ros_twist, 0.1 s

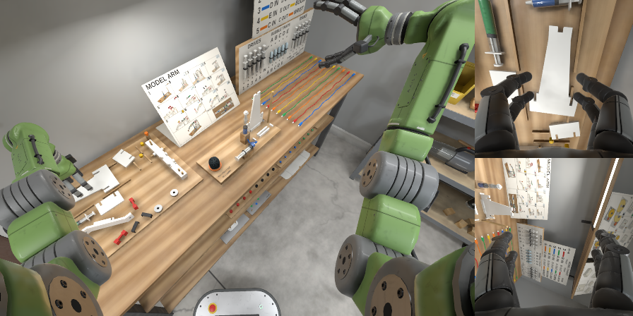R 697 -247 512, 67 66 -34, 15 33 93, 126, tips 18 -74 147, 18 74 147, -18 74 147, -18 -74 147. L 523 580 65, 0 0 -100, 71 71 0, 69, tips 19 43 147, 18 -43 146, -18 -42 147, -18 43 147. Base. Head -2 53. Camera 109 -1 765, 60 -2 -80, -3 -100 0

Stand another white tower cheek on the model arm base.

right_twist: {linear: {x: 0.000, y: 0.000, z: 0.000}, angular: {x: 0.00, y: 0.00, z: 0.00}}
right_gripper: {position: 0.126}
right_thumb: {thumb_x: 0.000, thumb_y: 0.000, thumb_z: 0.000}
right_index: {index_x: 0.000, index_y: 0.000, index_z: 0.000}
right_middle: {middle_x: 0.000, middle_y: 0.000, middle_z: 0.000}
right_ring: {ring_x: 0.000, ring_y: 0.000, ring_z: 0.000}
left_twist: {linear: {x: -0.020, y: 0.021, z: -0.119}, angular: {x: 0.00, y: 0.00, z: 0.00}}
left_gripper: {position: 0.070}
left_thumb: {thumb_x: 0.000, thumb_y: 0.000, thumb_z: 0.000}
left_index: {index_x: 0.000, index_y: 0.000, index_z: 0.000}
left_middle: {middle_x: 0.000, middle_y: 0.000, middle_z: 0.000}
left_ring: {ring_x: 0.000, ring_y: 0.000, ring_z: 0.000}
cmd_vel: {linear: {x: 0.000, y: 0.000}, angular: {z: 0.00}}
head: {pan: 0.00, tilt: 0.00}
